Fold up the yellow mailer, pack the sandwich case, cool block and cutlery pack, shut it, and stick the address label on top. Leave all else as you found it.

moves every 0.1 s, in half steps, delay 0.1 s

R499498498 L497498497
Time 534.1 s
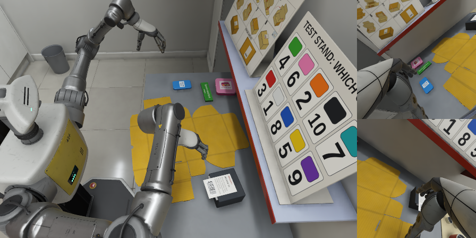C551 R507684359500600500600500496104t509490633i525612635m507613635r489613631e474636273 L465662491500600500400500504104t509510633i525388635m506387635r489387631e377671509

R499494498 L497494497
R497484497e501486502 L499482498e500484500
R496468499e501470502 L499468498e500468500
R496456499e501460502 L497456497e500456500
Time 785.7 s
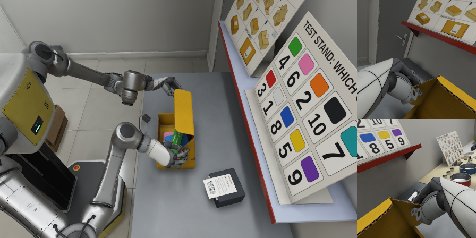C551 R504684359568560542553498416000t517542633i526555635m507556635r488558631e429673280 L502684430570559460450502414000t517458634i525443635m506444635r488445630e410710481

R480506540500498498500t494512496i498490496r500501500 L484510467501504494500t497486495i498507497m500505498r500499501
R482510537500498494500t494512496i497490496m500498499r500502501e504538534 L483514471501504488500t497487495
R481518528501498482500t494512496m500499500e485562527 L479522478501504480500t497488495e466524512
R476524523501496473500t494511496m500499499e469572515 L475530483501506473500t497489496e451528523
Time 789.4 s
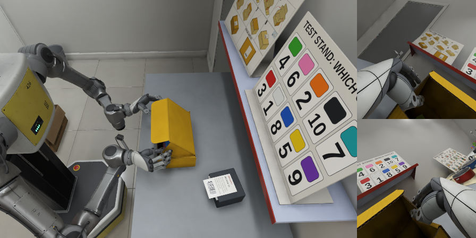C551 R488698366591509542542469415002t517540634i526560636m507555634r488557630e403712288 L477697426591509459458532415030t515473634i525426636m507426636r488426631e375726491

Rt498510497 L474474563e471474559
Rt498511497i497485494 L481474565e471472559
Rt498511497 L490484539
Rt498511497
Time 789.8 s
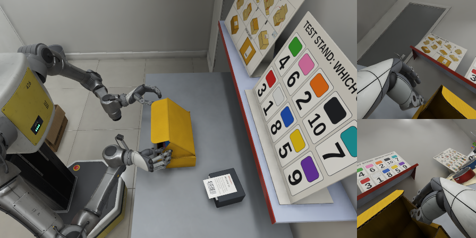C551 R488698366591509542542469415002t517539634i526559637m507554634r488557630e403712288 L472693438591509459458532415030t515473634i525426636m507426636r488426631e368722502

Rt498511496m499500500
Rt498511496
Rt498511497m500498499 L498498500
Rt499510497 L500496502500500502500t500501500i500499500m500499500r500499500
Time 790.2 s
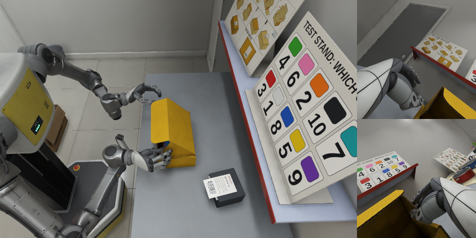C551 R488698366591509542542469415001t517539634i527559637m506554634r488557630e403712288 L472693438591509459458532415030t515473634i525426636m507426636r488426631e368721503

Rt499510497 L517478515502508517500t499504500i500496500m500496500r500495500
Rt499511496 L540456529507520539500t499508500i500492500m500492500r500492500e557436562
Rt499511497 L551442534508526551500t498510500i500490500m500490500r500490500e582398585
Rt499511497m500499500 L553440534509526554500t499509500i500491500m500491500r500491500e589370587
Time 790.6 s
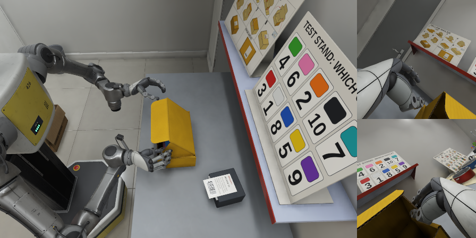C551 R488698366591509542542469415001t517539634i527559636m507554634r488557630e403712288 L478687442583526451445525420042t514478634i525420636m507420636r488420631e373715509

Rt499511497 L552440532511526554500e585348581
Rt499511497 L549440527513526555500e580336568
Rt499511497 L539434502524524545500e585344538
Rt500511497 L529430474537524532500
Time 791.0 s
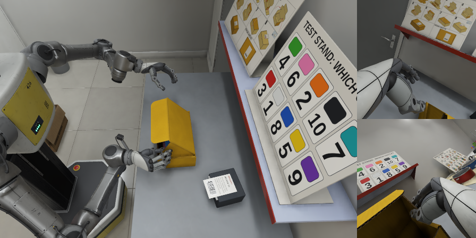C551 R488698366591509541542469415001t517539634i527559636m507554634r488557630e403712288 L489677447556558440425505434056t513485634i525413636m507413636r488412631e390685526

Rt500511497 L523428450548526521500
Rt500511497 L517428432552526515500
Rt500511497 L515432425552526513500
Rt500511496 L509440422553526511500
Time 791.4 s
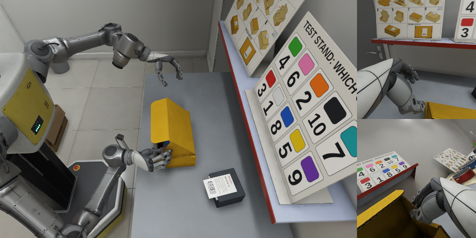C551 R488698366591509542542469415001t517539634i527559636m507554634r488557630e403712288 L493663436535583457413512453056t513485634i525413636m507413636r488412631e411660522

Rt500511496 L493468420550522496500
Rt500511497 L475502413544516474500e555484436
Rt501511497i495485494 L461528410539514460500
Rt501511497 L455538408538514456500
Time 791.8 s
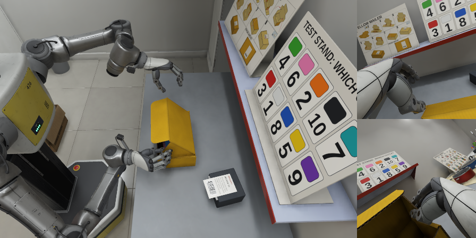C551 R488698366591509542542469415001t517539634i527559636m507554634r488557630e403713288 L491660420539591484410534473056t513485634i525413636m507413636r488412631e428648507

Rt501511497i496484494 L453544408538516456500
Rt501511497i498485494 L455544410536516457500e539526419
Rt501512497 L468532438524510471500
Rt501512496i497486494 L486514476
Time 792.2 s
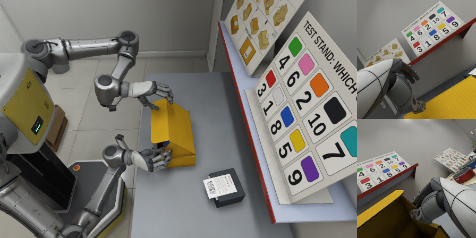C551 R488698366591509542542469415001t516538634i526558636m507553634r488557630e403713288 L483668401566575503425566497056t513485634i525413636m507413636r488412631e439654486

L496504499500502500500
L499500504
L498500501
Rt501511497 L491516502498496500500
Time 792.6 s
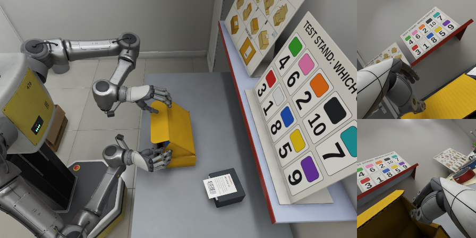C551 R488698366591509542542469415001t517539634i525558636m507554634r488557630e403712288 L482669401566575502425566498056t513485634i525413636m507413636r488412631e439654486

L484534506499490498500
Rt501512497 L490540508500492502500
L501538504500496508500e496518499
L509534504499498510500e495512503
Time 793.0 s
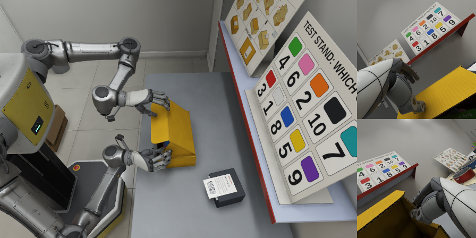C551 R488698366590509542542469415001t517539634i525558636m507554634r488557630e403712288 L481676402565576505425565494055t513485634i525413636m507413636r488412631e439659485

Rt501512496 L512532503e495512505
Rt501512496 L514530501t500502500e495512505
Rt501512496 L518530502500500498500e495514505
Rt501512496 L522524503499500510500e496504507
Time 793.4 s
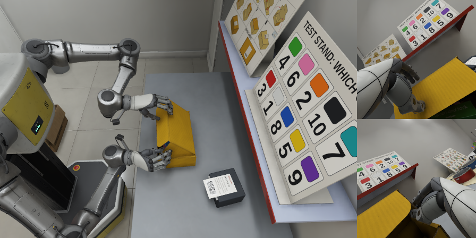C551 R488699366590509542542469415001t517539634i525558636m507554634r488557630e403712288 L484684402563578505423563493056t513485634i525413636m507413636r488412631e437663486

Rt501512496 L528520503497500530500t500502500e499488510
Rt501512496 L528516503496500542500
Rt501511496 L526516504497500545500
Rt501511497 L520514503496500547500
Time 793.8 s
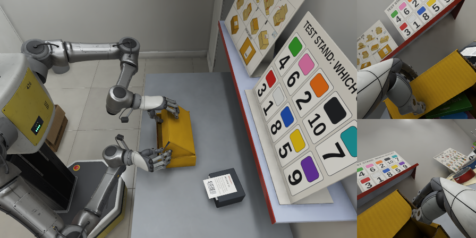C551 R488699366590509542542468415001t517539634i525558636m507554634r488557630e403713288 L489688402543590504410543492058t512487634i525413636m507413636r488412631e438660487

Rt501512497 L514510501495500546500
Rt501512497 L508504502496500532500t500498501
Rt501512497 Lt500497501
Rt501512496 Lt500498500
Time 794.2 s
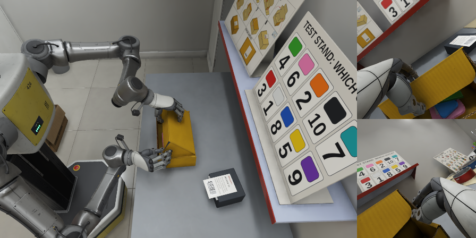C551 R488699366590509542542468415001t517539634i525558636m507554634r488557630e403713288 L491691403516599501402516491060t512489634i525413636m507413636r488412631e438658486

Rt501512496 Lt500493499i500503499m500502499r500504500
Rt501510497i498488495 Lt501491499i500504499m500503499r500506500
Rt500504499i499495498m500500499 Lt501491500
Rt500499500i499500500m500501500e491508504 Lt500492500i500504500m500503500r500504500
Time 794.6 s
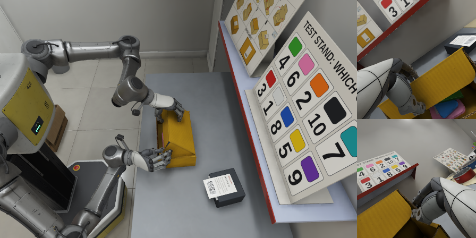C551 R488699366590509542542468415001t517539634i525558636m507554634r488557630e403713288 L491691403516599502402516491057t512488634i525414635m507414635r488416631e438657486

Ri499500500r500501500 Lt500492499r500501500
Rt500499500i500501500m500501500r500502500 Lt500493499
Rt500499500m500501500r500502500 Lt500495500i499502500
Rt500498500i500502499m500503500r500503500 Lt500497500m500501500
Rt499494500i500507500m500508501r500506500 Lt500498500i500501500
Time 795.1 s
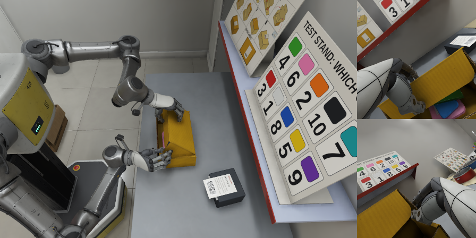C551 R488699366590509542543468415005t516537634i525561637m507555634r488559630e402714288 L491691403517599502402517491055t513486634i525415635m507414635r488417631e438657486

Rt499492500i500512499m500513501r500510501 Lt499498500
Rt498490500i500511499m500514501r500511501 Lt499498500
Rm500511501r500510501 Lt499498500i500501500
Rt500497500m500506500 Lt500498500
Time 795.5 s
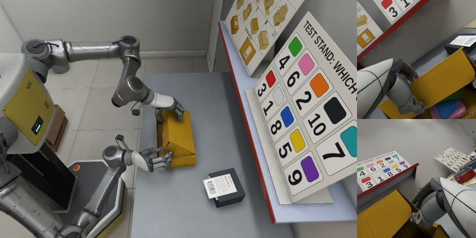C551 R488699366590509542543468416025t515529634i524571635m507568635r488569631e402714288 L491691403517599502402517491057t512487634i525415635m507414635r488417631e438657486

Rt500501500 Lt499498500
Lt500498500
R496498501 Lt500498500
R480496499e483512502 Lt500498500
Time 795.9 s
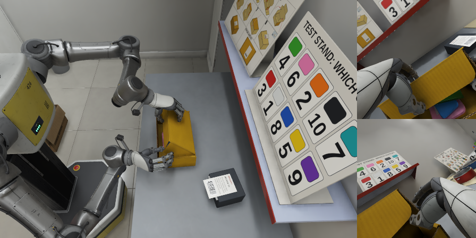C551 R488699366590509542543468416031t515527634i524574635m507574635r488574632e402714288 L491690403517599502402517491057t512488634i525415635m507414635r488417631e438657486

R461496498e469520500 Lt500498500
R452494496e470516495 Lt500498500
R451492492e476508488 Lt500498500i499500500
R460486471e475494469 Lt500498500m500501500
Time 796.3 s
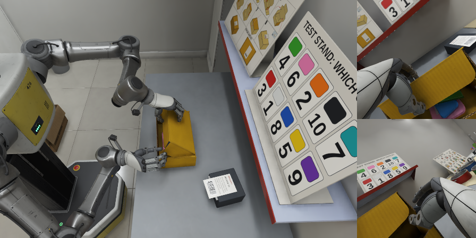C551 R480698365590509542543468416031t515527634i524574635m507574635r488575632e397717288 L491690403516599502402517491057t512488634i525414635m507414635r488417631e438657486

R470478447e472480448
R477478436493496502500e474462425 Lt500497500i500501500
R481484437482490506500e475444413 Lt500497500
R484492450468480513500e481422404 Lt500497500
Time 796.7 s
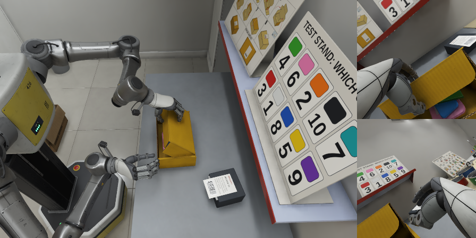C551 R474694354589512544546466418031t515527634i524574635m507574635r488575632e391713277 L491690403516599502402517491058t512488634i524414635m507414636r488417631e438657486

R485498469456472518500e489404404 Lt500497500
R485502480450468518500e497390415 Lt500497500
R484506483448468520500e498386425 Lt500497500
R485506486447468522500e500384436 Lt500497500
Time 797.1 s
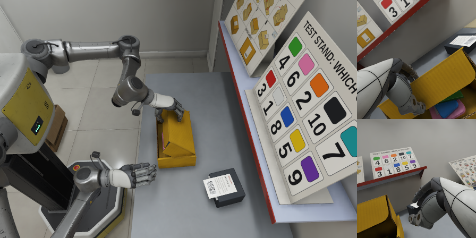C551 R471696348576539553565450444031t515527634i524574635m507574635r488575632e388693257 L491690403516599502402517491058t512488634i524414635m507414636r488417631e438657486

R485508488447468522500e503384447 Lt500497500
R483512494448468518500e507396463 Lt500497500
R481516501448468511500e512416478 L498500501t500497500
R479530519450472494500 Lt500497500
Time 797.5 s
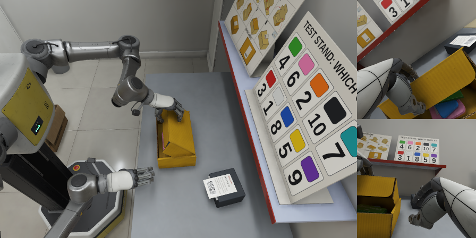C551 R467700345556568547581445482031t515527634i524574635m507574635r488575632e388670246 L491690403516599502402517491058t512488634i524414635m507414636r488417631e438657486

R473548541455474474500 Lt500497500
R475558558461474467500 Lt500497500
R478554569466474471500e532560537
R486546581476474481500e543552544
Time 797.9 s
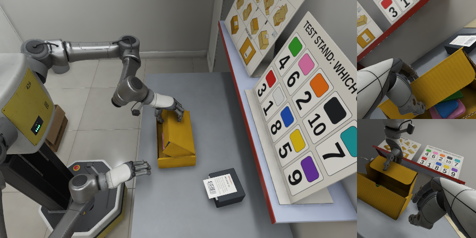C551 R462710354561571535570431517031t515527634i524574635m507574635r488575632e391673248 L491690403517599502402517491058t512488634i524414635m507414636r488417631e438657486

R495536594485476492500e553546551
R499528595490476499500e557536554
R500524589491478502500e557526554
R500518581495482503500e550520548
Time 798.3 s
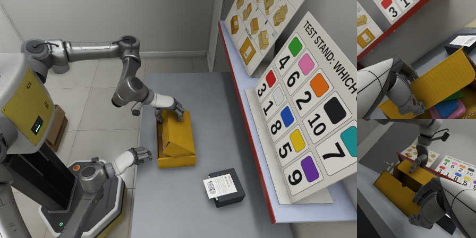C551 R461718373559572537561430537031t515527634i524574635m507574635r488575632e401683259 L491691403517599502402517491058t512488634i524414635m507414636r488417631e438657486

R503510571497484503500e544514544
R502508565499484504500e539510541
R501508560499486504500e537508540
R500504541499490504500
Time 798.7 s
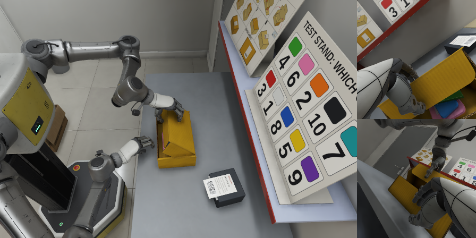C551 R462722388553574542558432546031t515527634i524574635m507574635r488575632e411687269 L491691403517599502402517491058t512488634i524414635m507414636r488417631e438657486

hold
R497498503500500500500
hold
hold
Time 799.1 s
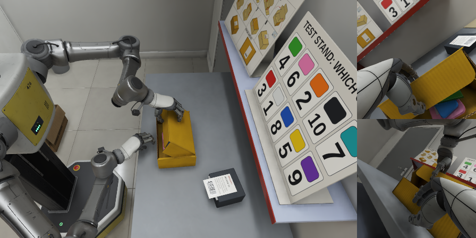C551 R462722392551574543557433548031t515527634i524574635m507574635r488575632e414688272 L491691403517599502402517491058t512488634i524414635m507414636r488417631e438657486

R504500499
R510500501 L496502501500500498500
R512498501 L487512501502500484500
R512498501 L479522501502500469500e490530506
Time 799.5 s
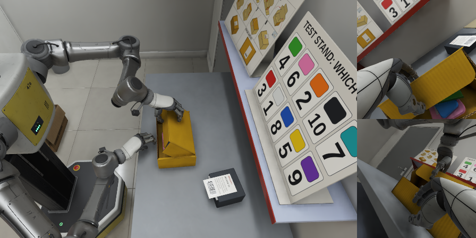C551 R463722392551574543557433548031t515527634i524574635m507574635r488575632e414688272 L491691403518598502402519491058t512488634i524414635m507414636r488417631e438657486

R506498501 L473528499503500464500e491534504
L473530499504500462500e490540498
Rr500501500 L475532500503500464500t500498500r501500500e489544495
L478534498502500468500t500498500e489542493
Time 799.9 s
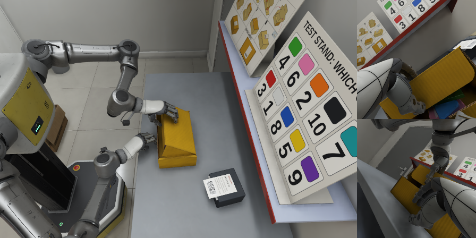C551 R464722392551574543557433548031t515527634i524574635m507574635r489574631e415687273 L487696403544590504411544492057t512487634i525414635m507414636r488416632e437664487

L480534499502500468500e491536494
L480532499502500469500
L486520499501500480500r499500500
Rr500502500
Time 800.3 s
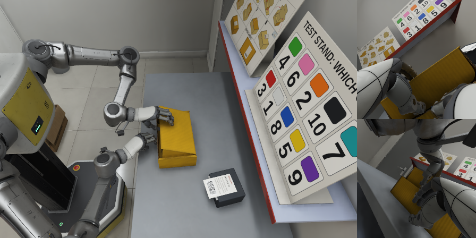C551 R465722392551574543557433548031t515527634i524574635m507574635r489574631e415687273 L483702402562578506422563493057t512487634i525413635m507413636r489415632e435672486

Lt500499500
hold
hold
Rr500502501
R500498502
R501498502
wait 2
R501492455500510498500t500502500m500499500r500499500 L498500500499500514500
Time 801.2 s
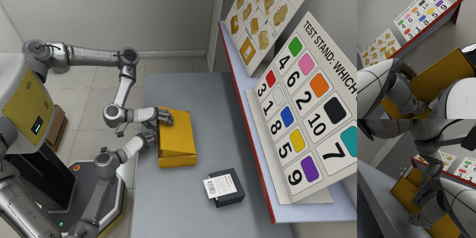C551 R465722392551574543557433548031t515527634i524574635m507574635r489573631e415688273 L483702402564577506423564493057t512486634i525413635m507413636r488415632e434673485

R502484410503520495500i500501500m499500500e451482440 L494498499499498529500
R505478390503524495500t501506499i500498500m500499500e446470435 L493498496497498534500
R509476391503526497500t501511497i500495499m500497499e449466440 L491500496497500536500
R514472394501526496500t501514496i500493498m500496499e452464447 L490502499495500536500
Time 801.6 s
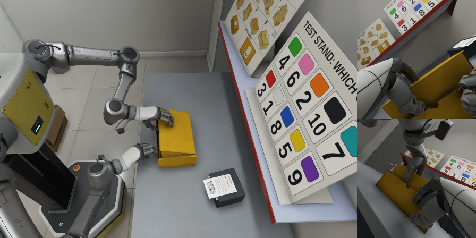C551 R466719374559572537561431538026t515531634i524573635m506573635r489573631e407684263 L482702402547588505412547491057t513486634i524413635m507413636r488415632e435672485

R518470397501528496500t500510497i500494499e455462451 L490504499495500536500
R518470397501528496500t498492502i500504501m500502501e457458456 L492506500497500536500
R525472401501526496500t498488503i500504502m500502501e464458464 L492508500497500536500i500499500m500502499r500497500
R557480422501520496500e488466481 L491514502496500534500
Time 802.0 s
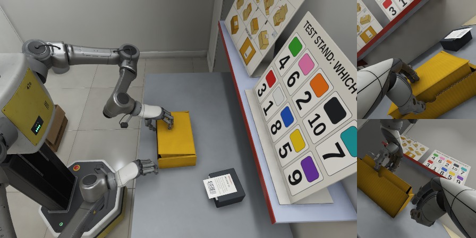C551 R471713351567570525566429525018t516537633i524570635m506571635r489573631e397675252 L480704401522598503403522490056t513486634i524415635m507411636r488415632e435669486

R570488452 L493514502497500528500
R542494482 L497510503
L498502501499500504500m500502500
hold
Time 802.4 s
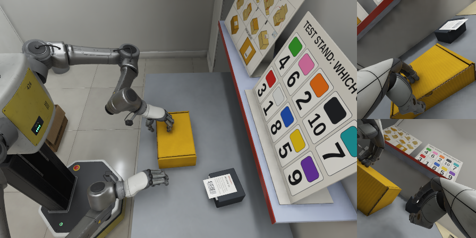C551 R481711342569569521566428520026t515530634i524572635m506572635r489573631e395670249 L478707401506600501401506490057t513486634i525413635m507413635r488413632e436669486

hold
L500498502m500499500
R500498502 L500498502
R504496499 L498500501500500502500
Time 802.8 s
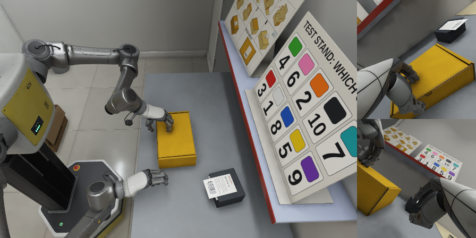C551 R481710342569569521566428520026t515530634i524572635m506572635r489573631e395670249 L478707401506600501401506490057t513486634i524413635m507413635r488413632e435669486

R512496493500502500500 L495500503499500504500
R542494480500504498500 L495500503499500504500
R581492467500504498500e524490510
R605492461500504498500e533490515 Lm500501501
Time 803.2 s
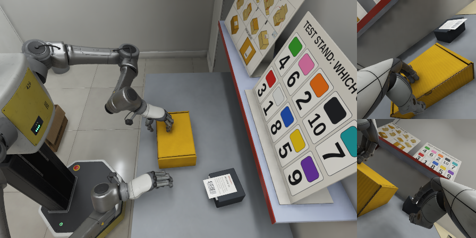C551 R491710337570569520566427518026t515530634i524572635m506572635r489573631e397668250 L478707401504600500401504490058t513486634i525412635m507412635r488413632e435669486

R610492458499506498500e536496520
R596496471 Li501501500
R577500491500504500500
R563508504500502500500
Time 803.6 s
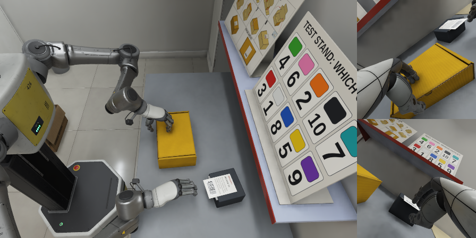C551 R510710331571568518566427517026t515530634i524572635m506572635r489573631e403668253 L478707401504600500401504490057t513486634i525413635m507413635r488413632e435669486

R557510512e539520535
R538508512 Li499500500
R515500508 Lm499500500
hold
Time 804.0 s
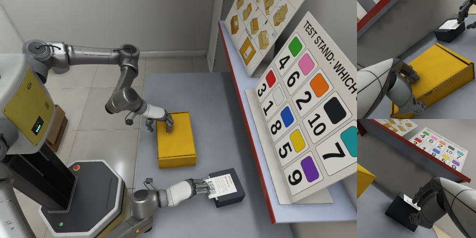C551 R521712332571568518566427516026t515530634i524572635m506572635r489573631e410672259 L478707401504600500401504490056t513486634i525413635m507413635r488413632e436669486

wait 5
R497498503
Lm501500500
hold
hold
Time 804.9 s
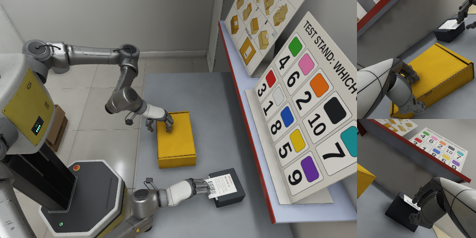C551 R521712333571568518566427517026t515530634i524572635m506572635r489573631e410672259 L478707401504600500401504490057t513486634i525413635m506413635r488413632e435669486

R511496505t500502500i500497500m500498500r500497500 L512458511501530502500t500497500i500502500m500502500r500503500
R525498508t501504500i500495500m500495500r500495500 L527422523503560505500t501494500i500506500m500506500r500506500
R528496511i500495500r500495500 L541432535503582505500t501491500i500509500m500509500r500509500
R524496510t501503500i500495500m500495500r500495500 L546464538500594506500t502490500i500511500m500511500r500510500
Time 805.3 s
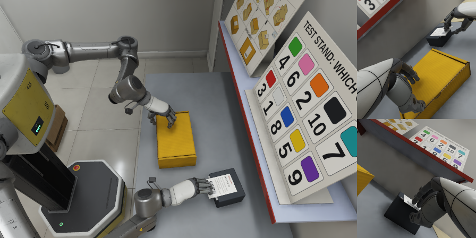C551 R525712333571568518566427517020t516533634i524568636m506569635r489569631e412673261 L482698404502600502402501519049t513482634i525417635m507417635r488417632e435662493

R515496506t500503500i500495500m500495500r500495500 L550478539500598506500t502489500i500511500m500511500r500511500
Ri500494500m500495500r500495500 L550482537500598506500t502490500i500511500m500511500r500511500
R498498500t500503501i500494500m500495500r500495500 L549482535499596504500t502490500i500510500m500510500r501506500
Rt500503501i500494500m500495500r500495500 L546480532499592504500t501495500i500505500m500505500r501506500
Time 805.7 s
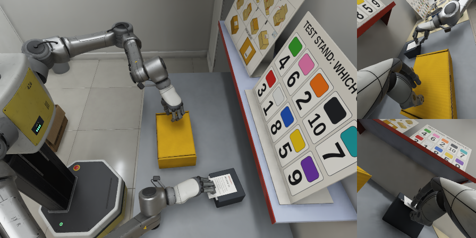C551 R528711334571568518566427517010t516536634i524561636m506563635r489563632e414674263 L492694412498600505439495579022t515469634i525431635m507431635r488431632e430649504

Rt501504500m500495500r500494500 L531482522498564501500t500497500i500503500m500503500
Rt500502499i500497499m500499499r500494500 L512490509498528501500t500500499
Rt501507498i500496498m500499499r500495500 L501496504t500496499i500504499m500502499
Rt501510497i499495498m500498499 L498496501500500500500t500499500i500501500m500501500
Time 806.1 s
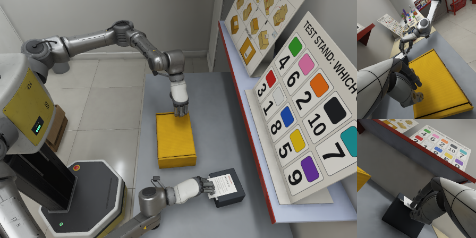C551 R527711334571568517566427516007t516537635i525559636m506560636r489556632e414674263 L498692416498600505473495596013t516465634i525436635m507435635r489435632e432645501

Rt501510497i499494498m500498499r500498499 Li500501500
R490490499t501511497i499494498m500497499r500496498 Lt500496499i500502499m500502499
R478478497t501511497i499493498e495478486 Lt500499500i500499500m499500500
R466464496t500508498i498491497m500496499e491466479 Lm500499500
